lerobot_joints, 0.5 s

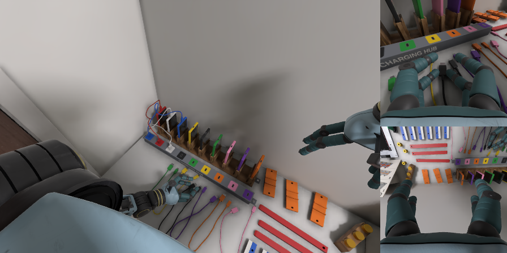R joints 94 36 -80 102 -84 101 157, 453 -110 427, 0 0 -100, 0 100 0, 112, tips 19 -66 131, 19 66 131, -19 66 131, -19 -66 131. L joints -26 33 -28 82 20 25 89, 351 205 27, 83 -42 -36, -44 -90 0, 30, tips 19 28 131, 19 -18 131, -19 -16 131, -19 13 131. Torso joints 878. Base. Camera 115 44 773, 52 36 -78, 57 -82 0
{"right_j1.pos": 94.0, "right_j2.pos": 35.6, "right_j3.pos": -80.5, "right_j4.pos": 101.7, "right_j5.pos": -84.4, "right_j6.pos": 101.0, "right_j7.pos": 156.9, "right_grip.pos": 100, "right_thumb_x.pos": 18.6, "right_thumb_y.pos": -65.9, "right_thumb_z.pos": 131.2, "right_index_x.pos": 18.6, "right_index_y.pos": 65.7, "right_index_z.pos": 131.2, "right_middle_x.pos": -18.6, "right_middle_y.pos": 65.7, "right_middle_z.pos": 131.2, "right_ring_x.pos": -18.6, "right_ring_y.pos": -65.7, "right_ring_z.pos": 131.2, "left_j1.pos": -25.8, "left_j2.pos": 33.4, "left_j3.pos": -28.4, "left_j4.pos": 82.2, "left_j5.pos": 20.5, "left_j6.pos": 24.6, "left_j7.pos": 89.2, "left_grip.pos": 27, "left_thumb_x.pos": 18.6, "left_thumb_y.pos": 28.2, "left_thumb_z.pos": 131.0, "left_index_x.pos": 18.6, "left_index_y.pos": -17.9, "left_index_z.pos": 131.1, "left_middle_x.pos": -18.6, "left_middle_y.pos": -16.1, "left_middle_z.pos": 131.1, "left_ring_x.pos": -18.6, "left_ring_y.pos": 12.5, "left_ring_z.pos": 130.7, "t1.pos": 878.1, "forward.pos": 0.0, "left.pos": 0.0, "turn_left.pos": 0.0}

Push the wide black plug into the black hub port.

{"right_j1.pos": 94.0, "right_j2.pos": 35.6, "right_j3.pos": -80.5, "right_j4.pos": 101.7, "right_j5.pos": -84.4, "right_j6.pos": 101.0, "right_j7.pos": 156.9, "right_grip.pos": 100, "right_thumb_x.pos": 18.6, "right_thumb_y.pos": -65.8, "right_thumb_z.pos": 131.2, "right_index_x.pos": 18.6, "right_index_y.pos": 65.7, "right_index_z.pos": 131.2, "right_middle_x.pos": -18.6, "right_middle_y.pos": 65.7, "right_middle_z.pos": 131.2, "right_ring_x.pos": -18.6, "right_ring_y.pos": -65.7, "right_ring_z.pos": 131.2, "left_j1.pos": -28.1, "left_j2.pos": 43.5, "left_j3.pos": -28.1, "left_j4.pos": 96.0, "left_j5.pos": 22.1, "left_j6.pos": 6.7, "left_j7.pos": 90.8, "left_grip.pos": 27, "left_thumb_x.pos": 18.6, "left_thumb_y.pos": 27.7, "left_thumb_z.pos": 131.2, "left_index_x.pos": 18.6, "left_index_y.pos": -18.0, "left_index_z.pos": 131.1, "left_middle_x.pos": -19.6, "left_middle_y.pos": -5.1, "left_middle_z.pos": 127.1, "left_ring_x.pos": -18.6, "left_ring_y.pos": 2.6, "left_ring_z.pos": 127.0, "t1.pos": 878.1, "forward.pos": 0.0, "left.pos": 0.0, "turn_left.pos": 0.0}
